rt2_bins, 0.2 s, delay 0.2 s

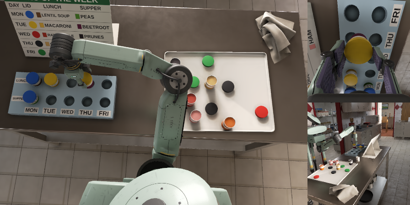R 589 303 165, 0 -1 -100, -100 -5 0, 52. Base. Camera 236 6 1129, 27 2 -96, 6 -100 -1

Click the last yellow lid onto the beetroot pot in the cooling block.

0 116 163 124 128 128 128 170 128 128 128
